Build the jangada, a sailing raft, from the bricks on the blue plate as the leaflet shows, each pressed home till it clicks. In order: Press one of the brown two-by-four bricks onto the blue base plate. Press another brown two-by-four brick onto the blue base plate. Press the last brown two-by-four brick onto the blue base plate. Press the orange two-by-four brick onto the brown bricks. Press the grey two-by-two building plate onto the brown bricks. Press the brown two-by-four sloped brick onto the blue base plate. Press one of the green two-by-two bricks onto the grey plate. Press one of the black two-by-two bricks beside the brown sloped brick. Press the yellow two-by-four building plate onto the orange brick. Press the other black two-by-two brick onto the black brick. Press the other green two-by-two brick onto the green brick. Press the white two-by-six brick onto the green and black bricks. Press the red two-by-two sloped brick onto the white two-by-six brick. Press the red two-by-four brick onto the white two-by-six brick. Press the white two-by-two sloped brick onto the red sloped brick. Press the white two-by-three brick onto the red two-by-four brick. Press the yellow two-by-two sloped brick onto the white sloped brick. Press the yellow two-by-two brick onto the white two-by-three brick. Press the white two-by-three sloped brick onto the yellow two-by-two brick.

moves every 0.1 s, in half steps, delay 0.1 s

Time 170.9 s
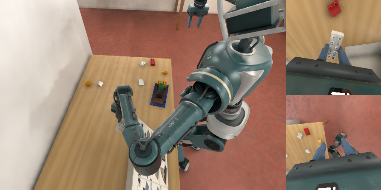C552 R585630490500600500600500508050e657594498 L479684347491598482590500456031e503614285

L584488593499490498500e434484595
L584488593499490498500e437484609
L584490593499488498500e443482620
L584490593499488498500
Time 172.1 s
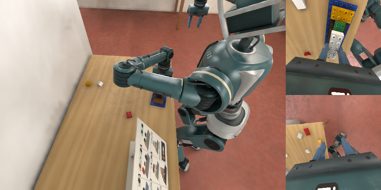C552 R585630490500600500600500508050e657594498 L532679407495598481597500477031e486609363

L504512505
L501508502
hold
hold
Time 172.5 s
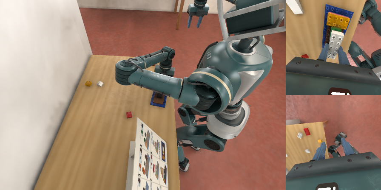C552 R585630490500600500600500508050e657594498 L533681409496598481597500477031e486610364

hold
L496502499
L494506500501500502500
L496512501
L500516500
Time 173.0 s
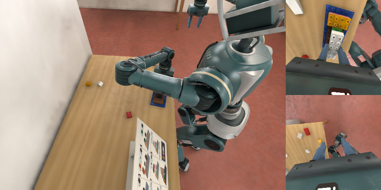C552 R585630490500600500600500508050e657594498 L532682409495598481597501477031e486611364

L500514500
L500510500
hold
hold
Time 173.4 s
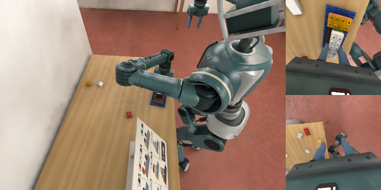C552 R585630490500600500600500508050e657594498 L532684409495598481597501477031e486612364

L502504499
L502506499501500497500
L502514499
L502522499
L502524499
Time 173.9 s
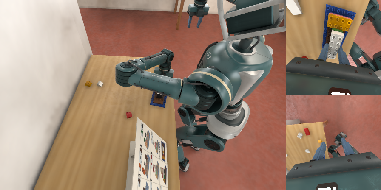C552 R585630490500600500600500508050e657594498 L532685409495598482597501477031e486612364

L502524499499500496500
L502524499499500498500
L502522499501500502500
L502514499
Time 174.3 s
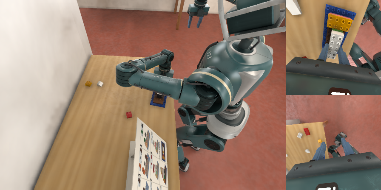C552 R585630490500600500600500508050e657594498 L533685409495598481597501477031e486613364

L502506499501500497500
L502504499
L502502499
hold
hold
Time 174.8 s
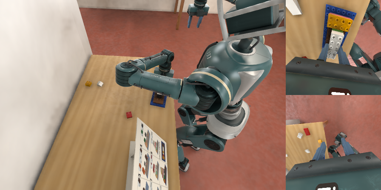C552 R585630490500600500600500508050e657594498 L533685409495598481597501477031e486613364

L502502499499500498522
hold
hold
hold
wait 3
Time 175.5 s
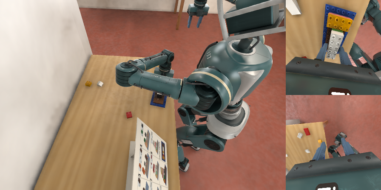C552 R585630490500600500600500508050e657594498 L533686409495598481597501477043e486613364

hold
L498494501
L498480501
L494466496500498500500
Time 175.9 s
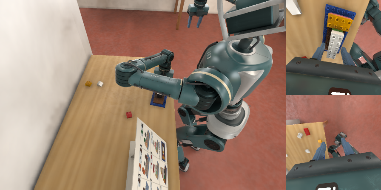C552 R585630490500600500600500508050e657594498 L532684409495598481597500477053e486612364

L486456486500494500500
L465466468500488500500
L439490447500482500500e481490411
L421512432499476498500e483498385
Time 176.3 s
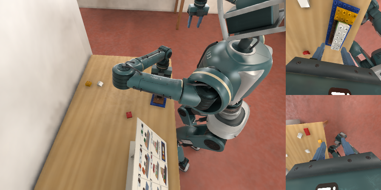C552 R585630490500600500600500508050e657594498 L527677404497598481599500484053e484609357

L413526427499474498500
L412534425500472500500
L410536426500472500500
L410536426500474500500
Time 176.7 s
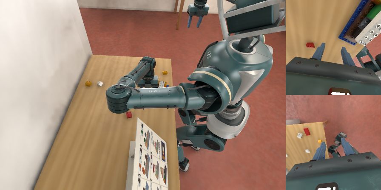C552 R585630490500600500600500508050e657594498 L505684385502598481600499507053e483612325

L413534427500474500500
L422532434498476501500
L435530447498480501500e517502452
L453526464501488502500
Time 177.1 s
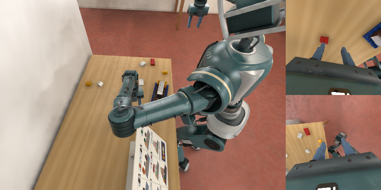C552 R585630490500600500600500508050e657594498 L487691370506598481597499524053e487614309

L477524483501494502500
L494518494
hold
L500502500
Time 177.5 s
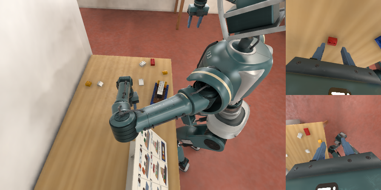C552 R585630490500600500600500508050e657594498 L484695368506598481596500527053e488615307

hold
hold
L496512499
L492524496
L494528496
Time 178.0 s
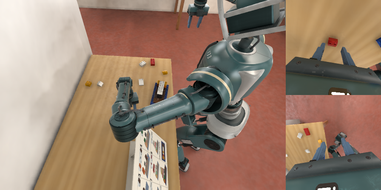C552 R585630490500600500600500508050e657594498 L483698367505598481596500527053e488616308

L497524499
L500514500
hold
hold
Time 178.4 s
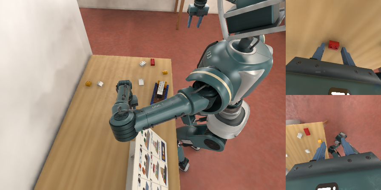C552 R585630490500600500600500508050e657594498 L483701367505598481596500527053e488617308

L500500500500500500460
L498500501500500500460
L498500501500500500460
L500500500500500500460
L500500500500500500466
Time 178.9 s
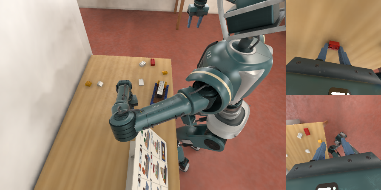C552 R585630490500600500600500508050e657594498 L483701367505598481596500527031e488617309

hold
L500498500
L500486500
L503472501500502500500
L506462506500514500500
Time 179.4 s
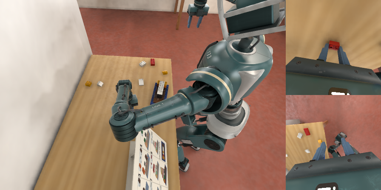C552 R585630490500600500600500508050e657594498 L483699367505598481596500527031e488616308

L513460512500528500500
L523464522500552500500
L532472531500572500500e487486528
L539478537500584500500e487484536
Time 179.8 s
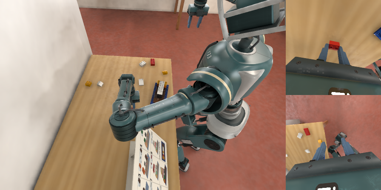C552 R585630490500600500600500508050e657594498 L486691370501598481600500505031e488614309

L539482537500586500500e487486541
L539484537500586500500
L540484541501588502500
L540484541501588502500
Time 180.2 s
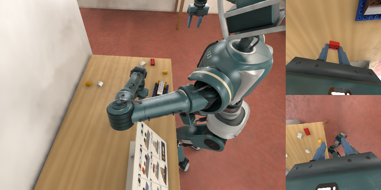C552 R585630490500600500600500508050e657593498 L494687379489598483582499443031e485611317

L538482542500586500500
L540484541502586499500e494482538
L543484542502588499500
L543484542500588500500
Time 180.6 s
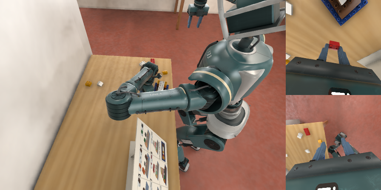C552 R585630490500600500600500508050e657593498 L503683388481598494530500405031e483609325

L543484542500588500500
L545484543500588500500
L544484542500586500500
L544484542502586499500e500480530
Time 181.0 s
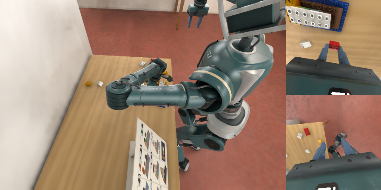C552 R585630490500600500600500508050e657593498 L513680398481598507464500407031e482606333

L544482542502588499500
L546484541500588500500
L546484541500588500500
L546486539500586500500
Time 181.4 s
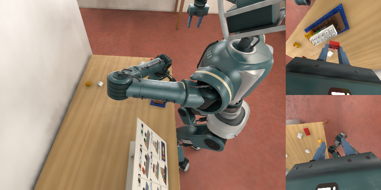C552 R585630490500600500600500508050e657593498 L523676407490598517414500449031e482602341

L542488536500582500500
L537494532502572499500
L528500526501556497500e505496526
L517510513499532498500
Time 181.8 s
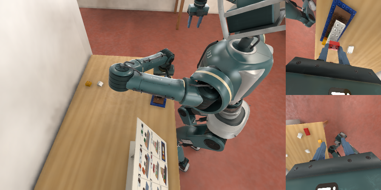C552 R585630490500600500600500508050e657594498 L533674416502598520401500513031e483601350

L506514504500512500500
L500512500
L500508500
L500504500500500500500
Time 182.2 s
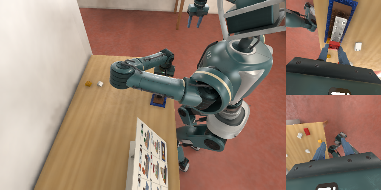C552 R585630490500600500600500508050e657594498 L535676417505598519403500522031e483602352

hold
hold
L499502503
L496506508501502502500
L498508505
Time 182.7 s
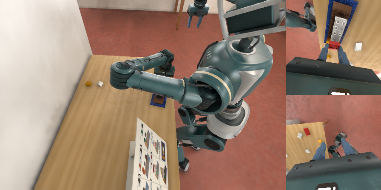C552 R585630490500600500600500508050e657594498 L535676417505598519403500522031e483602352

L498510501
L500510500
L500508500
L500504500
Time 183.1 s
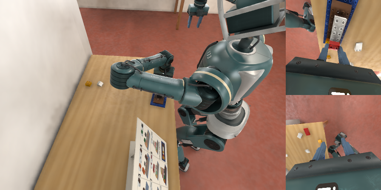C552 R585630490500600500600500508050e657594498 L534679418504598520403499523031e483603353

hold
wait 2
L499504498497498499500
L499510498
L499516498
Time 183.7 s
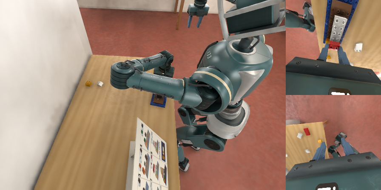C552 R585630490500600500600500508050e657594498 L534679418504598519403500523031e483603353

L499520498499500498500
L499522498
L499522498500500500500
L499522498501500502500
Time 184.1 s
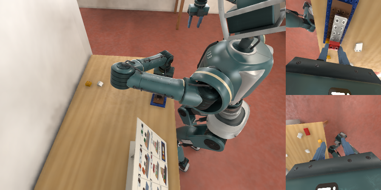C552 R585630490500600500600500508050e657594498 L534679418504598520403499523031e483604353

L499516498
L499510498497500499500
L499508498
hold
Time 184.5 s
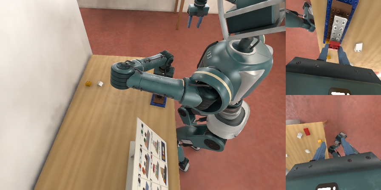C552 R585630490500600500600500508050e657594498 L534679418504598519403500523031e483604353

hold
hold
L500510500
L500514500
L500516500499500498500
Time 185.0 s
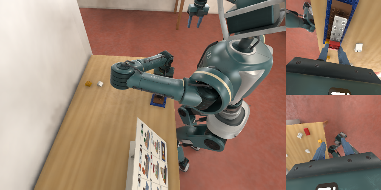C552 R585630490500600500600500508050e657594498 L534680418504598519403500523031e483604353

L500514500
L500514500501500497500
L500514500502500499500
L500514500501500502500
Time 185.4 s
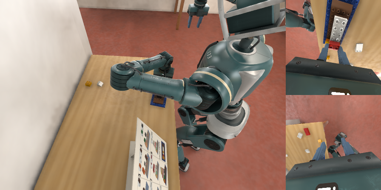C552 R585630490500600500600500508050e657594498 L534680418505598521403500523031e483604352

L500514500495500504500
L500514500492500503500
L500514500494500500500
hold
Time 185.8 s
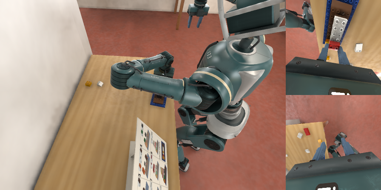C552 R585630490500600500600500508050e657594498 L534680418503598519403499523031e483604354

L500512500499500498500
L500506500
L500500500
L500498500
hold
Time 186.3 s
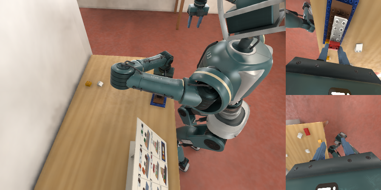C552 R585630490500600500600500508050e657594498 L534680418504598519403500523031e483604353

hold
hold
L500498500500500500522
hold
hold
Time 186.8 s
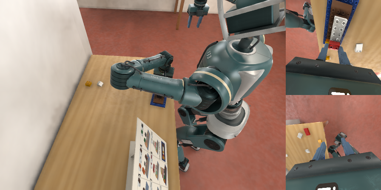C552 R585630490500600500600500508050e657594498 L534680418504598519403500523037e483604353

hold
hold
hold
L500494500
L500480500
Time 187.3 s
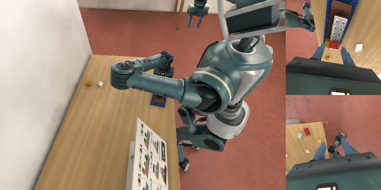C552 R585630490500600500600500508050e657594498 L534679418504598519403500523053e483604353

L499470504500494500500
L498466513498482501500
L492478526496462501500
L489494542492442501500e514486552
